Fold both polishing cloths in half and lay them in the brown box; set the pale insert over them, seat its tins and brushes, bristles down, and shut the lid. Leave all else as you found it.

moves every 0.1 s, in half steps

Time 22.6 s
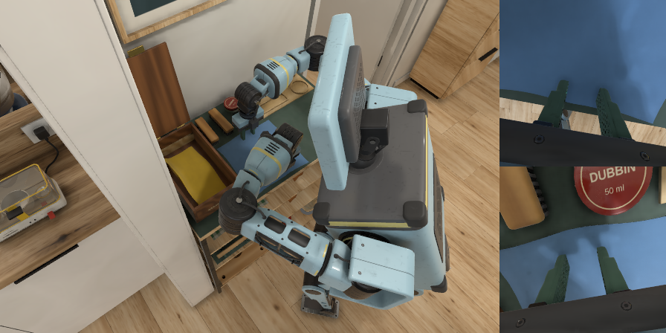C558 R497767451500600500580500560036e559706497 L524766412494599508580500560037e490702341

R501508498 L499506502
R501514498 L499514502
R503518500 L499518502
R501518498498500499500 L498516503
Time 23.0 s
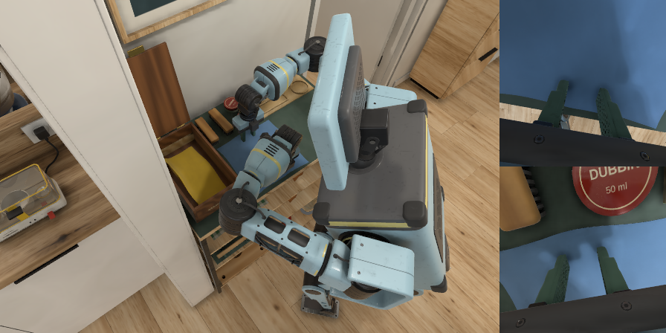C558 R497770451500600500580500560036e559707497 L524769412494599508580500560037e490703341

R500514500 L499512502
R500508500 L499506502
R500508500500498500497 L499508502500502500497
R500508500500498500496 L499506502500502500496
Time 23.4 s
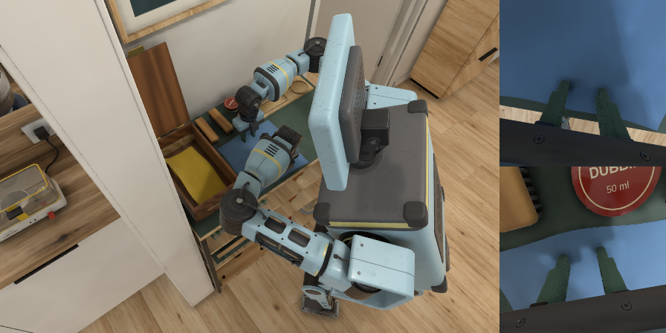C558 R498770451501600500580499560033e559708497 L524769413494599508581500559034e490704342

R497506500499500502500
R497506500
hold
R497508500499500502503
hold
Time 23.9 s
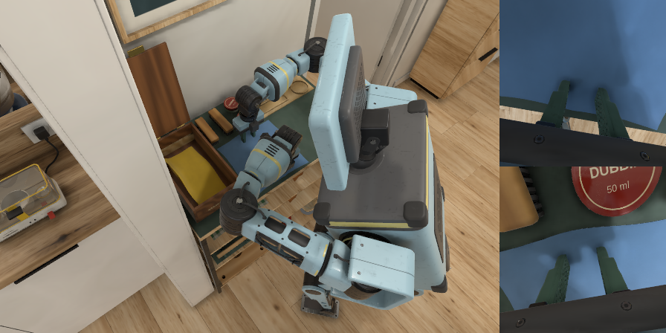C558 R497770451500600500580500560036e559708497 L524769413494599508581500559033e490704342

L497506500500498500503
hold
L497506500500500500500
hold
R500508500500500500490 L497506500500500500490
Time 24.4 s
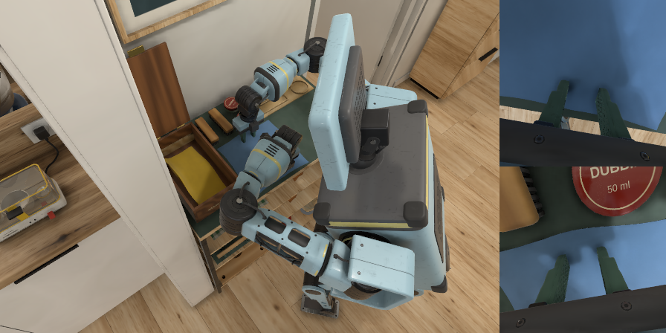C558 R497770451500600500580500560036e559708497 L524769413494599508580500560036e490704342

R500508500500500500490 L497506500500500500490
R500506497499500502490 L496506502500500500490
R500506497499500502490 L496506502500500500490
R498506499497500500490 L497506500500500500490
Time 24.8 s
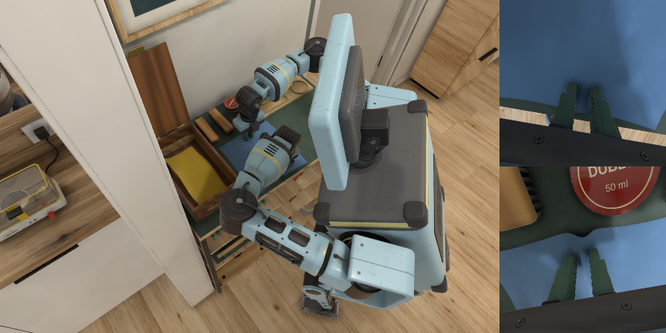C558 R498770450500600500580500560014e559708497 L524769413494600508580500559015e490704342

R498506499498500499491 L499506502500500500492
R498506499500500500493 L500506500500500500493
L500506500500500500495
R500506500499500502495
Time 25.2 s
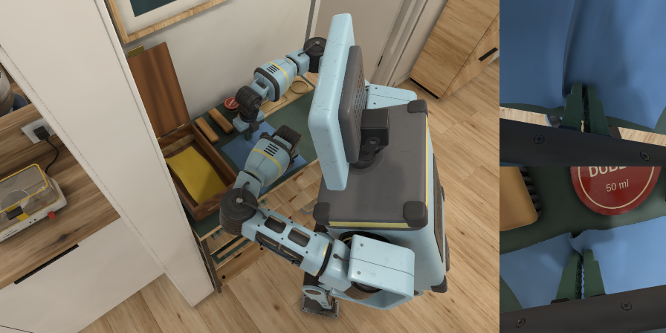C558 R498770450500600500580500560002e558708497 L524769413494600508580500559005e490704342

hold
hold
L498506499
L498506499500500500490
R500502500 L498502499
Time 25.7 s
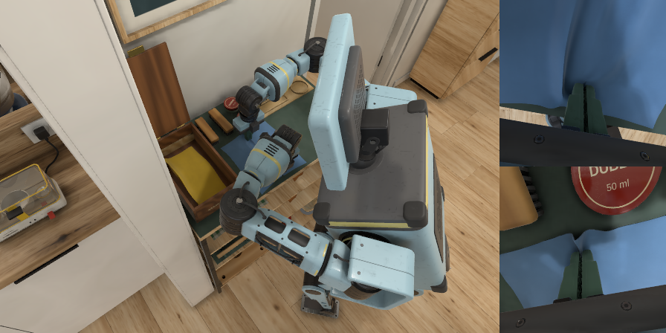C558 R498770450500600500580500560002e559708497 L524769413494599508581500559002e490704342

R500498500 L500498500
R500490500 L500490500
R499482502 L500482500
R499486502 L500486500
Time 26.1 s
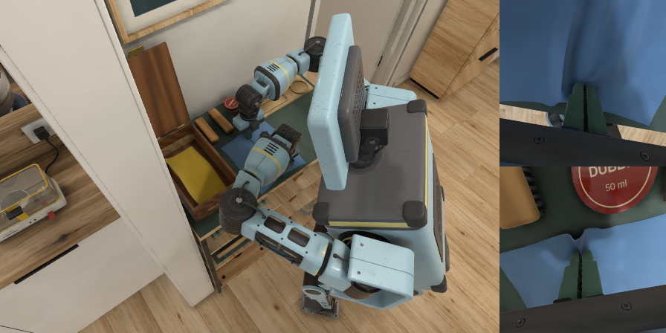C558 R498768450500600500580500560002e559707497 L524767413494599508580500559002e490703342

hold
R500500500
L501500498
L501500498
hold
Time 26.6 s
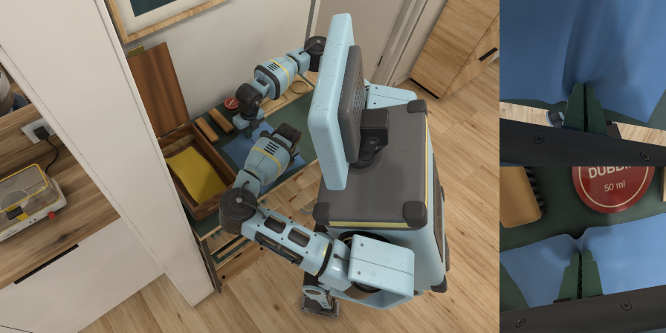C558 R498768450500600500580500560002e559707497 L524766413494599508580500559002e490703342

R500488500 L500488500
R500470500 L500472500
R500450500 L500450500
R500432500 L500432500
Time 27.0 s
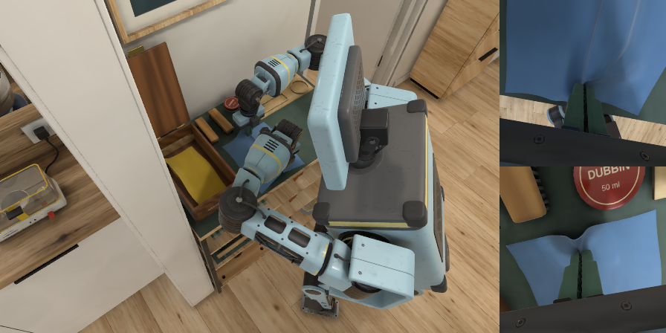C558 R498762450500600500580500560002e559705497 L524760413494599508580500559002e490700341

R500424500 L500424500e502454494
R499422502e500460497 L498422499
R493422499502500501500 L491424498
R481424498 L483426499
